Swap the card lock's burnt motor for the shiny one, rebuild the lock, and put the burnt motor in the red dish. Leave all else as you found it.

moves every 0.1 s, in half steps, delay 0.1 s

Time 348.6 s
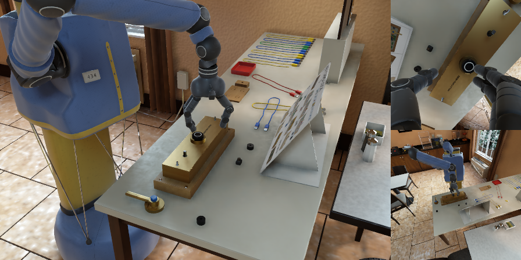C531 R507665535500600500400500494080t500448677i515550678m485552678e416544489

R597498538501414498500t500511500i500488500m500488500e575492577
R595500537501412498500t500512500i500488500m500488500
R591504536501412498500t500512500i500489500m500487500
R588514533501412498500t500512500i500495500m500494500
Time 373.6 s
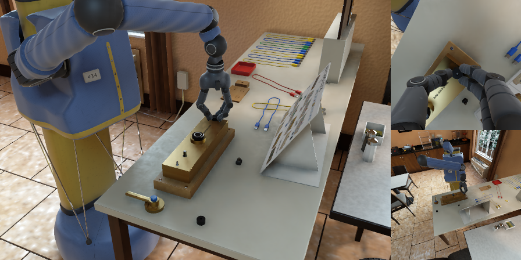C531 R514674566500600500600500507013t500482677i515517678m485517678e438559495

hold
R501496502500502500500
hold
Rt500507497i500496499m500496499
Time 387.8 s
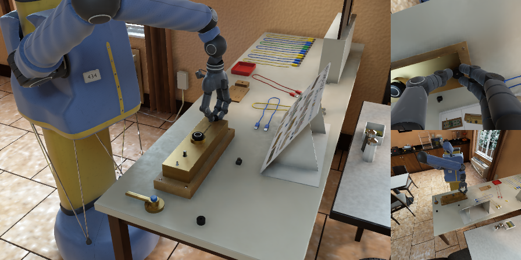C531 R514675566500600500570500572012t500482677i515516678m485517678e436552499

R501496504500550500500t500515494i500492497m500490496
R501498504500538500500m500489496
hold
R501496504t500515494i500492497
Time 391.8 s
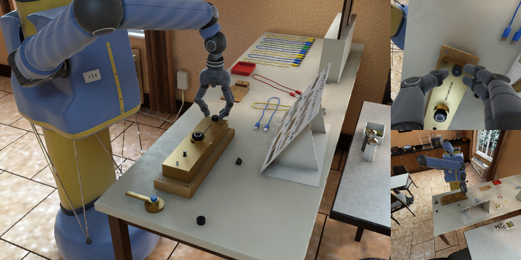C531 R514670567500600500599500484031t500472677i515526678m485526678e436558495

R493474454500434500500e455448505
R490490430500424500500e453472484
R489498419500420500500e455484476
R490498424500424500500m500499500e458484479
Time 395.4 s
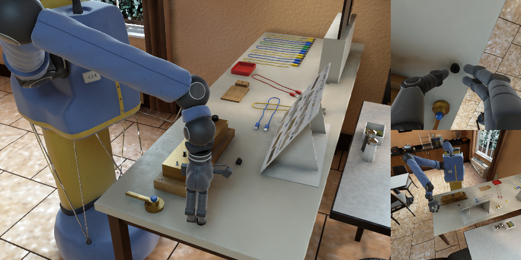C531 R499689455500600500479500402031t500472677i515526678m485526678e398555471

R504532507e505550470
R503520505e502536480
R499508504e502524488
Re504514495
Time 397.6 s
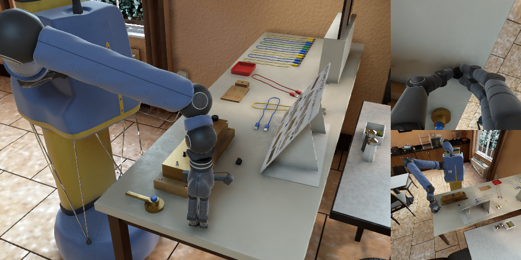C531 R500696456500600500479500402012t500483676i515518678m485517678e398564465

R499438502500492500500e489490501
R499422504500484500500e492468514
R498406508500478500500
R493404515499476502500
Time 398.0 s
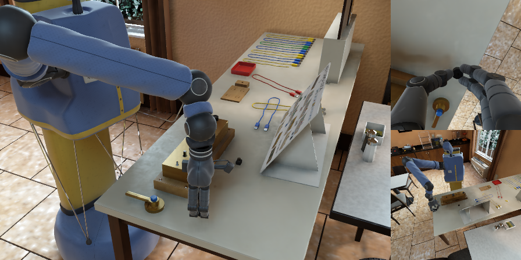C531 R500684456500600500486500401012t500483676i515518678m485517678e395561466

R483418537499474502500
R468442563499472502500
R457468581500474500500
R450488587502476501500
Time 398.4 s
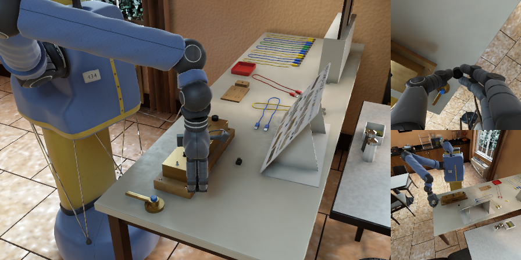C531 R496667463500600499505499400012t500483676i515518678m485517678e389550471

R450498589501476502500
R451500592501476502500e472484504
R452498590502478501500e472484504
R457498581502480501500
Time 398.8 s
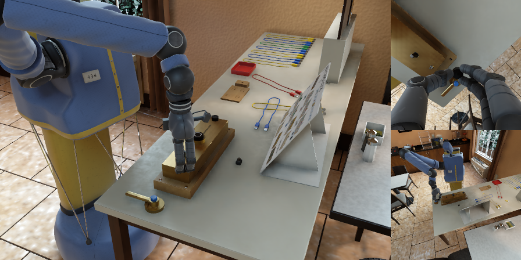C531 R485666482500600499524499403012t500483676i515518678m485517678e381545471

R469504560502484501500
R480512538501488502500
R490510520
hold
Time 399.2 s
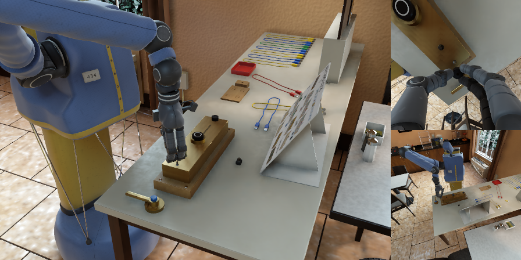C531 R478667495500600499535499407012t500483676i515518678m485517678e377544472

hold
R499498502
R501498502
R510502507498500499500
R519506514494500498500
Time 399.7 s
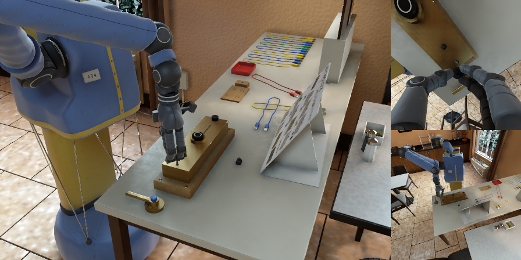C531 R478668496500600500536500407012t500483676i515518678m485517678e377544472

R520508517494500498500
R513508512496500499500
R506506506
R501506502t500513495i500489496m500488495
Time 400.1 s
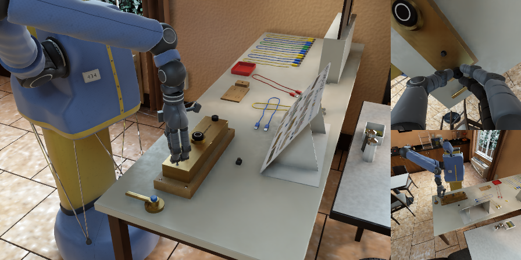C531 R481670498500600496536496407012t500483676i515518678m485517678e382544473

R499506502
R499506504
R501508504
R501510502498506499500
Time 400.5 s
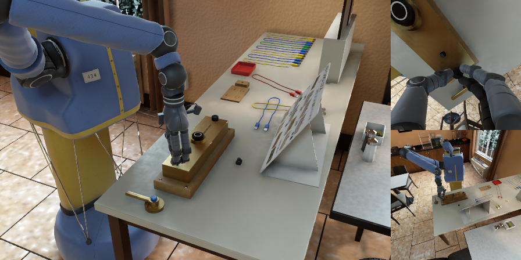C531 R481672498500600496536496407012t500483676i515518677m485517678e383545472

R501506502498540499500e508512494
R503500503498578499500
R505498504500596500500e512520489
R505498504500598500500
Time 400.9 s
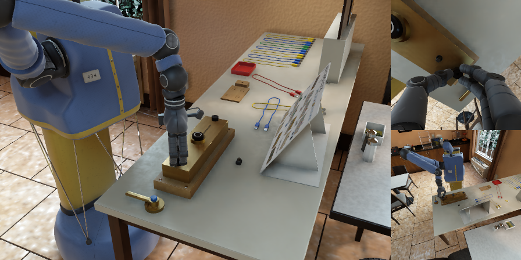C531 R482674498499600496507496400012t500483676i515517677m485517678e385547472

R504496501498598499500
R504498501498598499500e507524485
R504498501498598499500
R502496501500598500500
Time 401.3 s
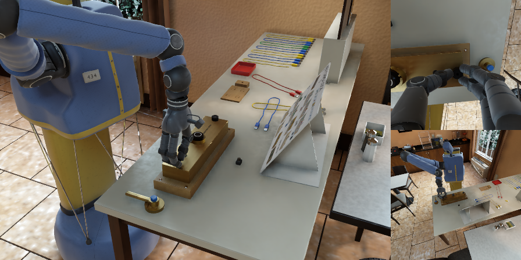C531 R482674498497600497446496416012t500483676i515517677m485517678e387551469

R502496499500598500500e499526483
R502498501498600499500
R500496500498600499500
R500496500500598500500e493526481
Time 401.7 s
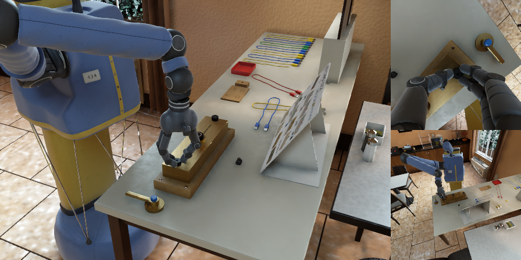C531 R483674497496600500401496484012t500483676i515518678m485517678e387557466

R500498500500598500500
R500496500498600499500
R498496501500598500500e487528481
R498498501500596500500
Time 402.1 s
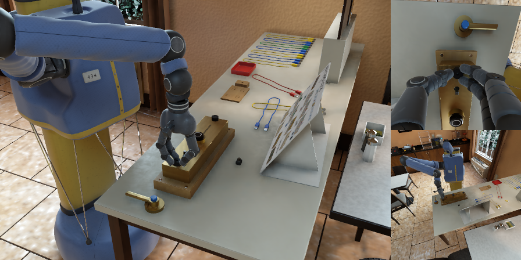C531 R483674496497600502416496555012t500483676i515518678m485517678e385562462

R498498501500596500500e486524483
R498496501498594499500
R497496503498596499500
R497498503500594500500e488522486
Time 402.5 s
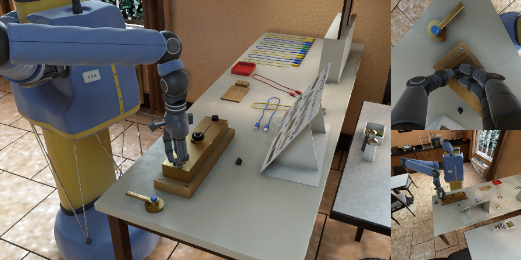C531 R482674496500600503473497596012t500483676i515518678m485517678e382566458

R497498503500594500500
R496496505500594500500
R498496506501592498500e489520488
R498498506501588498500e491488503
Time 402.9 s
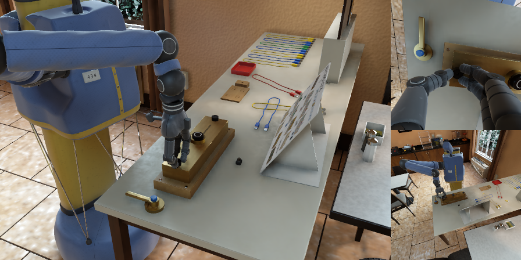C531 R481674496502600503543497590012t500483676i515517677m485517678e380571456

R498496506500588500500e495476511
R498496506500592500500
R500496506500592500500e499510496
R500498506498590499500
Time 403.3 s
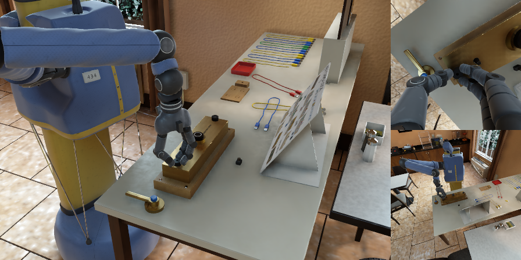C531 R481674496504600501590496544012t500483676i515517677m485517677e379569457

R500496506498590499500e506490506
R502496507501590498500e501478511
R502496507501590498500
R502496507500592500500e511506499
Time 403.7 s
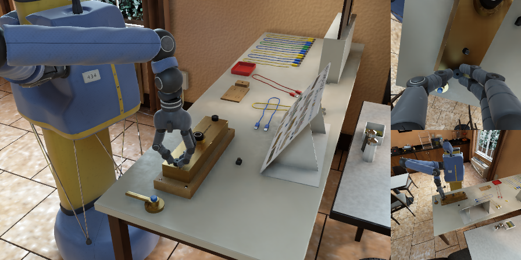C531 R481674497503600498597496477012t500483676i515517677m485517677e380566458

R503498505500568500500
R501496504498528499500
hold
hold
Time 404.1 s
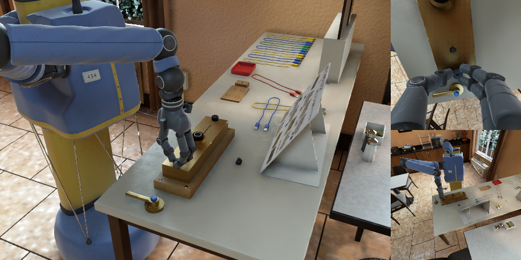C531 R481674498502600497576496436012t500483676i515517677m485517677e382567458

R502496501503498503500t500509497i500493498m500493498e499496502
R504496501507498504500t500502499i500498499m500498499e502488507
R504496501505494504500t500499500i500501500m500501500e502484509
R502498501502484501500t500498500i500503500m500503500e501482511
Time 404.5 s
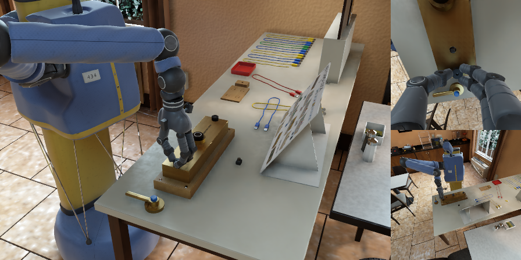C531 R481674497500600499577499436013t500482677i515517678m485517678e382565459

R501498502500452500500t500498499i500504500m500504500
R499498502500422500500t500495499i500506500m500506500e498486508
R500498500500408500500t500493499i500506500m500509500
R498496499500406500500t500493500m500506501e498486508
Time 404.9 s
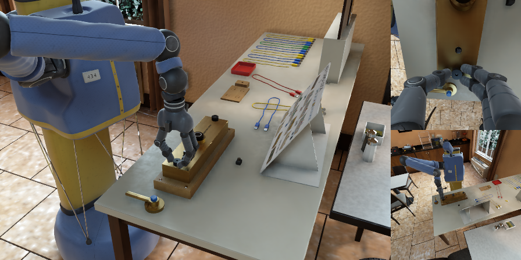C531 R482674497500600500594500465021t500478676i515521677m485521678e382561462

R499498502500406500500t500497500m500503500
R499498502500406500500e500486508
R499498502500406500500
R501496502500408500500e499484510
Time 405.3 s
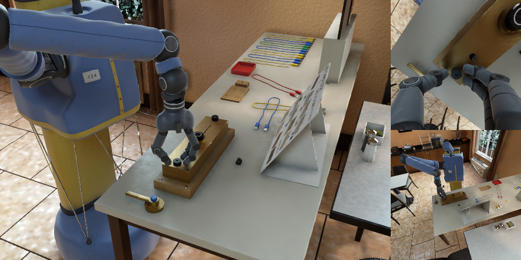C531 R481674497500600500594500535031t500472676i515525678m485526678e382557464

R499496502500410500500
R501496502500410500500e502500501
R502498501500408500500
R502498501500404500500
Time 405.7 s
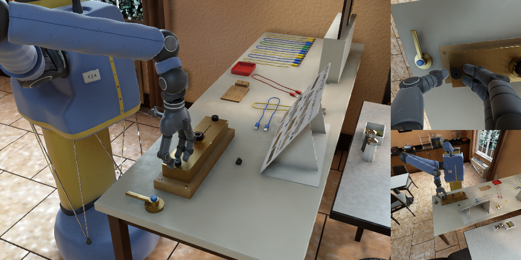C531 R482674497500600500551500586031t500472676i515525678m485526678e382554466

R501496502500404500500e503484511
R501496502500404500500
R503496505500402500500e504482514
R501498502500402500500
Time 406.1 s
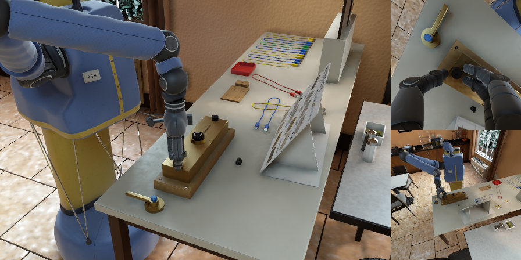C531 R482674496500600500481500598031t500472676i515525678m485526678e383551468

R501498504500402500500e502482513
R499498504500402500500
R501498504500400500500e504480516
R501496502500400500500
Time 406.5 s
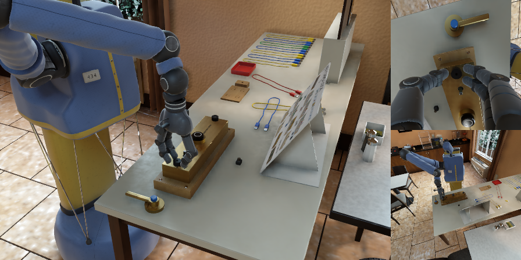C531 R482674497500600500420500560031t500472676i515525678m485526678e383547471

R501496504500402500500
R499498504500402500500e504482516
R499498504500404500500
R500496506500402500500e502478520
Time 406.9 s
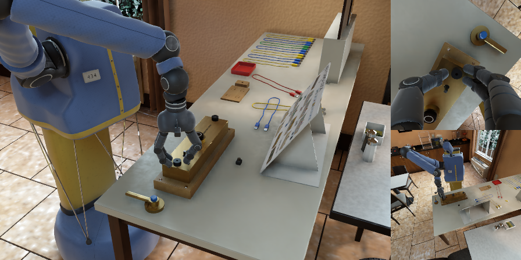C531 R482674497499600500401499489031t500472676i515525678m485526678e384542475

R500498506500400500500
R499496504500404500500e503480518
R498496501502402501500t500503500i500497500m500497500
R498498501500402500500t500504500i500496500m500496500e502480520
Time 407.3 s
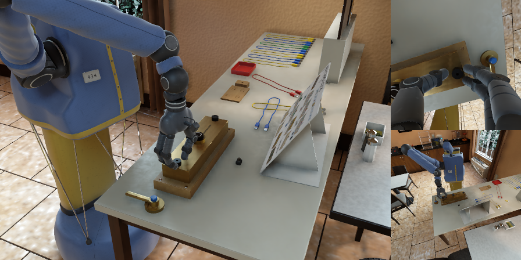C531 R482674497500600499434499425031t500472676i515525678m485526678e385537480

R499498504500402500500t500504500
R499496504500402500500t500504500i500496500m500496500e506480523
R499496502502402501500t500504500i500496500m500496500
R498496501500414500500t500504500m500496500
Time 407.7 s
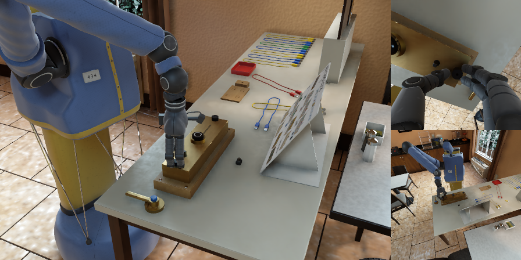C531 R482674498500600499501499400023t500477676i515521678m485522678e386532485

R499498502500450500500t500504500i500496500m500496500
R499498502500486500500t500499500i500496500m500496500e498514485
R499498502500506500500t500501500i500501500m500501500e494524473
R499498502500522500500t500504498i500499499m500498499e492540458
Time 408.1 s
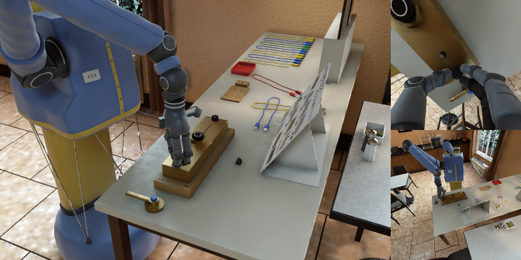C531 R482674497500600500541500409017t500479677i515519678m485519678e386530487

R501498504500556500500t500508497i500497498m500496498e492554445
R501498502500586500500t500508497i500495498m500494498
R501498502498598499500t500507498i500495499m500494498
R503496503498598499500t500507498m500496499
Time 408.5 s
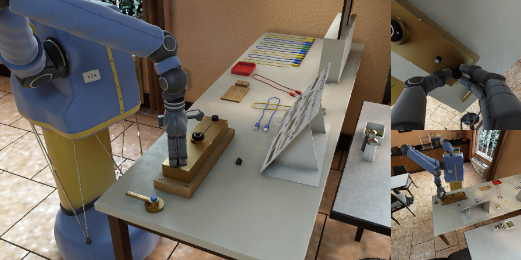C531 R482674497500600500503500400014t500480676i515517677m485517677e384539478

R501496502500598500500
R502498501500598500500t500507498m500495499e501524482
R502498501498600499500i500495498
R501498502498600499500
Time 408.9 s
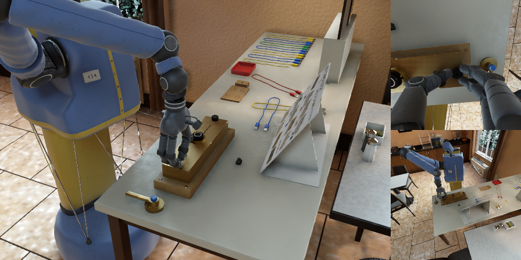C531 R482674497500600500435500424013t500481676i515517677m485517677e383545473

R499498502500598500500e499524481
R500498500500598500500
R499498502500598500500
R498498501500600500500e500524485
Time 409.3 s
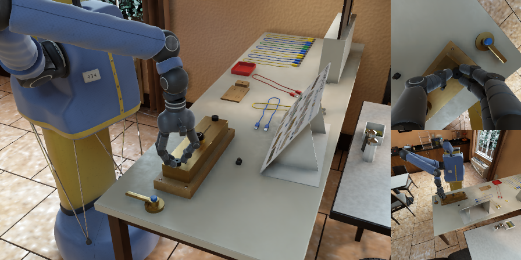C531 R483674497500600500401500487013t500481676i515517677m485517678e383549469

R499498502500598500500
R499498502498598501500
R498498501498596499500e502522486
R497498503500590500500e499504498
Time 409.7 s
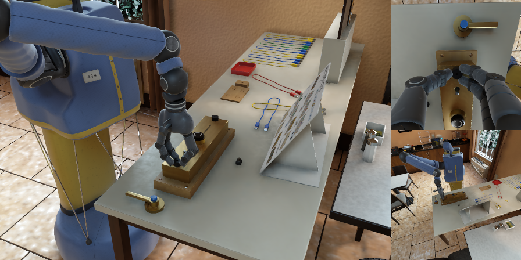C531 R482674497500600500418500558013t500481676i515517677m485517678e383554466

R497498503500588500500
R499498504500592500500e500514492
R499498504500598500500
R499498504500596500500
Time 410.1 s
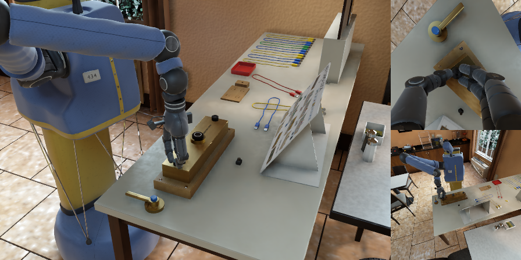C531 R482674496500600500474500597013t500481676i515516677m485517678e382555465

R499498504500594500500e500520487
R498498506500596500500
R498498506500596500500
R499498504500594500500e501520490
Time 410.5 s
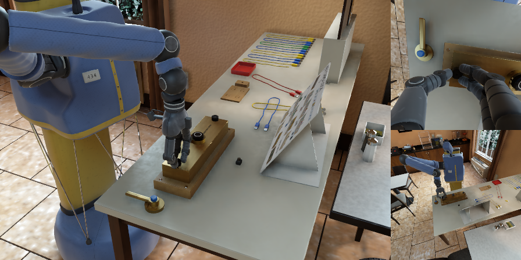C531 R482674496500600500536500593013t500481676i515516677m485517678e382559462

R499498504500594500500
R500496506498594499500
R500498506500594500500e503518490
R500498506500596500500
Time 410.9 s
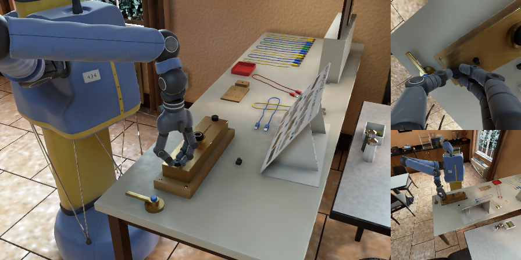C531 R481674497500600500592500540013t500481676i515516677m485516678e382563460

R501496504500594500500
R501498504500596500500e500520492
R501498504498594499500
R501496504498582499500
